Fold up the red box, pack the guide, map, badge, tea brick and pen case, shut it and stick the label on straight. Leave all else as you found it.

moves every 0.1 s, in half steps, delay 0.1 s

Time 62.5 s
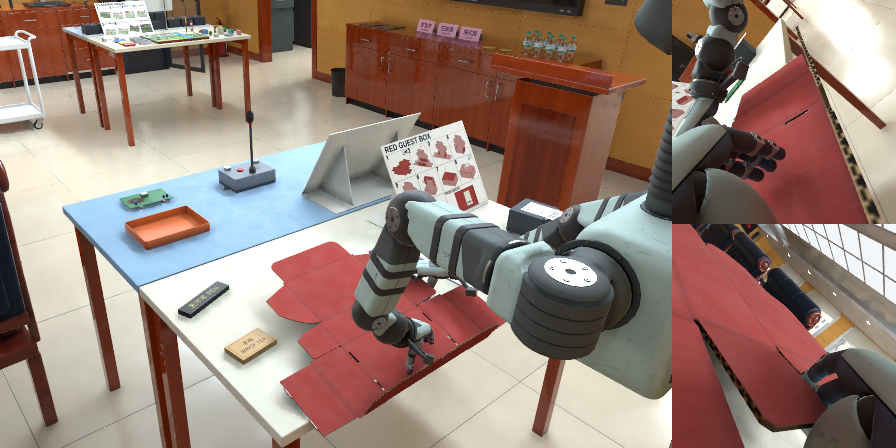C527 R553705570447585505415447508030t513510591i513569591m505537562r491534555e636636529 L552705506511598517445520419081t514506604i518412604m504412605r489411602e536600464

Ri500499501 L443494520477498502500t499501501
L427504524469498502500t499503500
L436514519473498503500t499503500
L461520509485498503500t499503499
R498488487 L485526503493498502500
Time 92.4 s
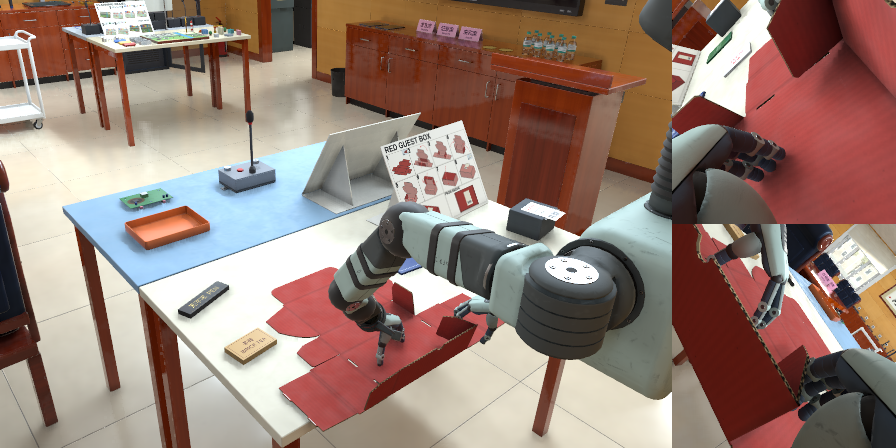C527 R583699519478597511414475545050t513508605i518570605m503570605r490571602e686662487 L536707512509600497446502416081t513506603i518412604m503412605r489411602e533605461

hold
hold
hold
hold
Ri500500501
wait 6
Ri500500499
hold
hold
hold
hold
Ri501500500
hold
hold
hold
Ri500501500
hold
hold
hold
hold
Ri500500501 Lm497499500
hold
hold
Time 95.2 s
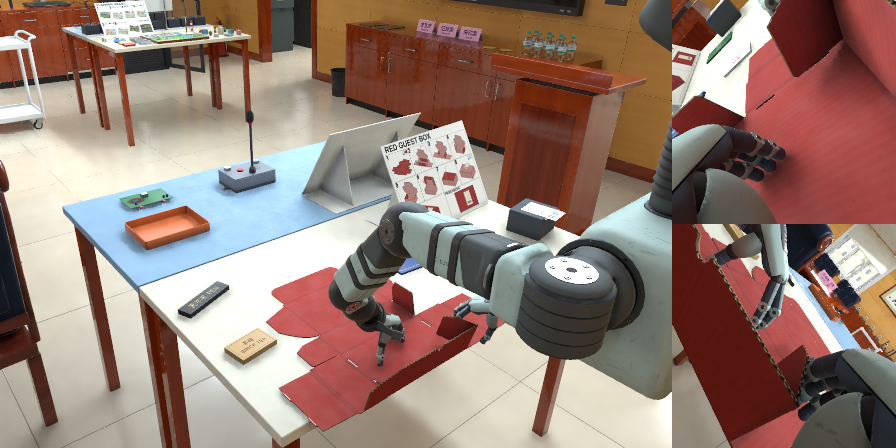C527 R583699519478597511414475545050t513508605i518571605m503570605r490571602e686662487 L536707512509600497446502416081t513507603i518412604m503412605r489411602e533605461

hold
Lm497499501
hold
Lm497499502
Ri501500499
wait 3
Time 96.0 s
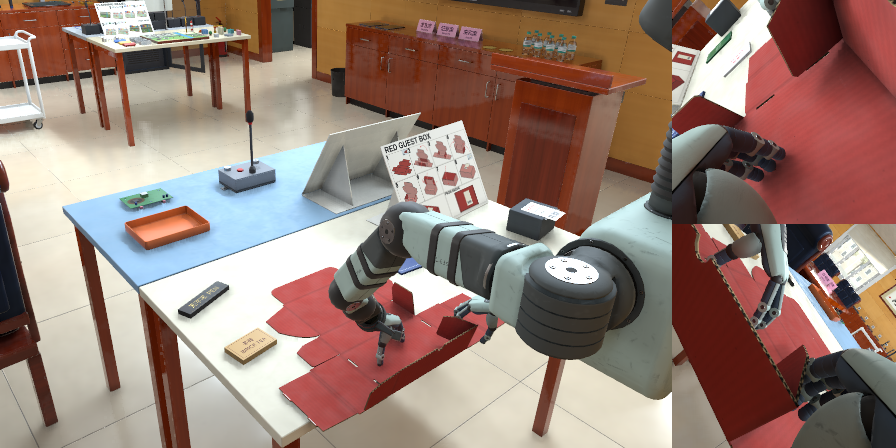C527 R583699519478597511414475545050t513508605i518570605m503570605r490571602e686662487 L536707512509600497446502416081t513507603i518412604m503412605r489411602e533605461

hold
hold
hold
Ri500501500
hold
hold
hold
hold
Ri500500501
hold
hold
hold
hold
hold
hold
Ri500500499
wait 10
Ri500500501
hold
hold
hold
hold
hold
hold
hold
Ri501500499
hold
hold
hold
hold
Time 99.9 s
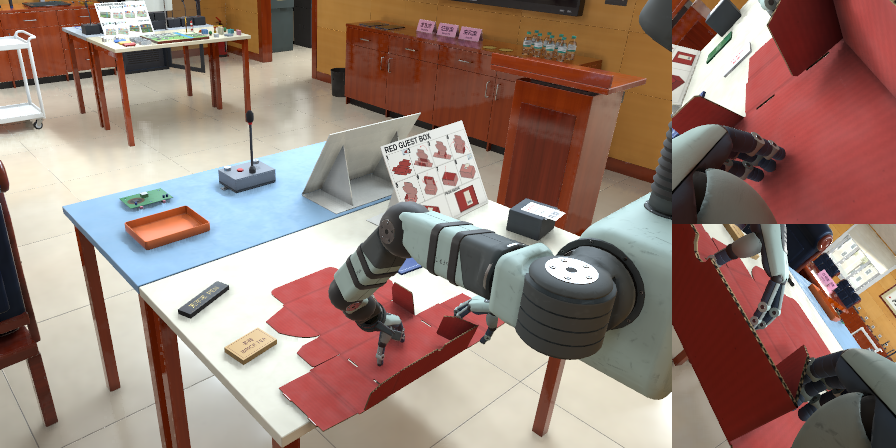C527 R583699519478597511414475545050t513508605i518571606m503570605r490571602e686662487 L536707512509600497446502416081t513507603i518412604m503412605r489411602e533605461

hold
hold
hold
hold
hold
hold
Ri500501501 Lm496499501
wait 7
Ri500500499
hold
hold
hold
Lm497499501
hold
Ri501499500
hold
hold
hold
Ri500500501
hold
hold
hold
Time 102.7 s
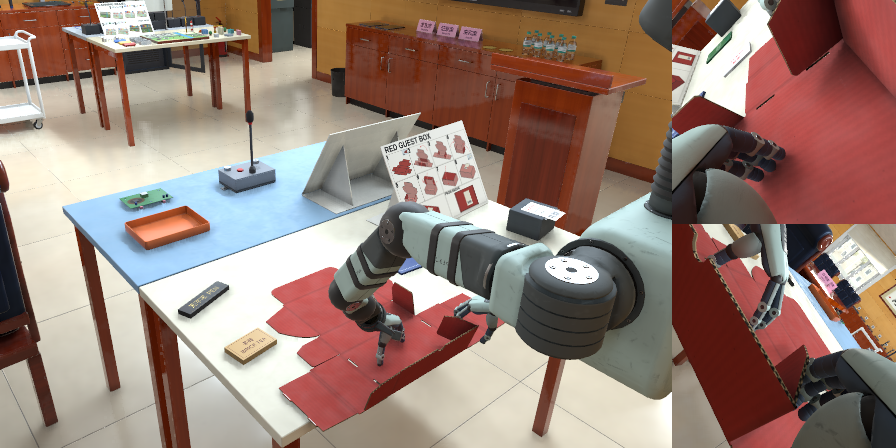C527 R583698519478597511414475545050t513508605i518570606m503570605r490571602e686662487 L536707512509600497446502416081t513507603i518412604m503412605r489411602e533605461

hold
hold
Ri500501500
hold
hold
Ri500500499
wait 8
Ri500501501
hold
Lm497499502
hold
Ri501500500
Lm497499501
hold
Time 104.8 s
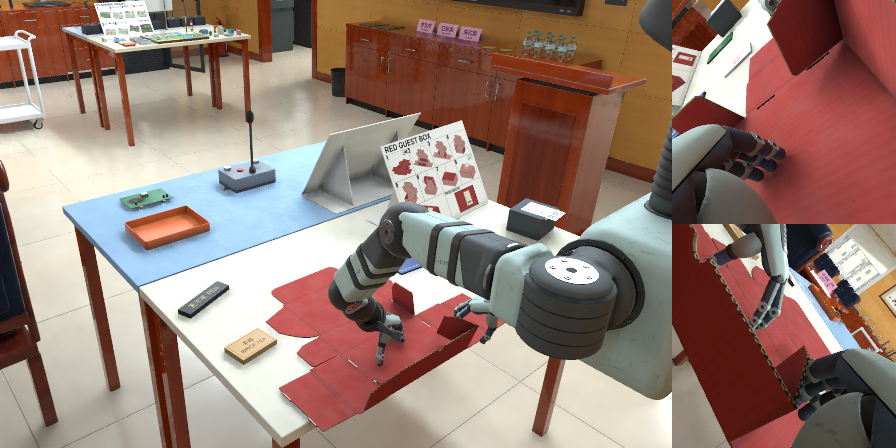C527 R583698519478597512414475545050t513508605i517571606m503570605r490571602e686662487 L536707512509600497446503416081t513506603i518412604m503412606r489411602e533605461

hold
hold
Ri500499499
hold
hold
hold
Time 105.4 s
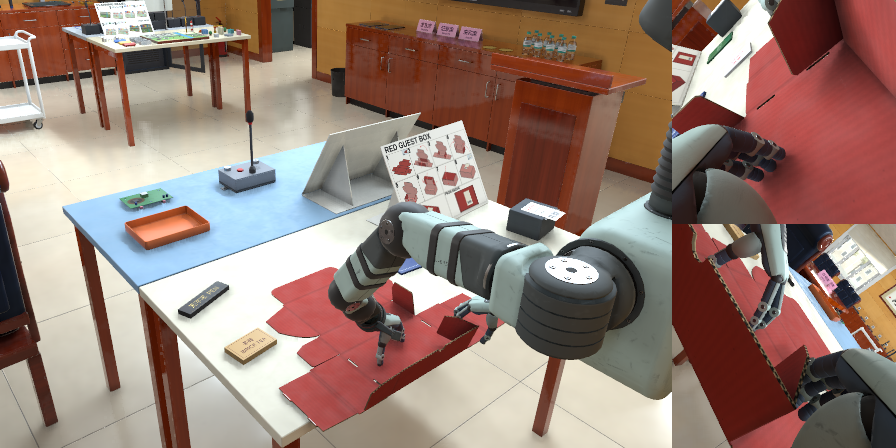C527 R583699519478597511414475545050t513508605i518570605m503570605r490571602e686662487 L536707512509600497446503416081t513506603i518412604m503412606r489411602e533605461

Lm497499500
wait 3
Ri500501501
hold
hold
R518502513500498500500e521482521
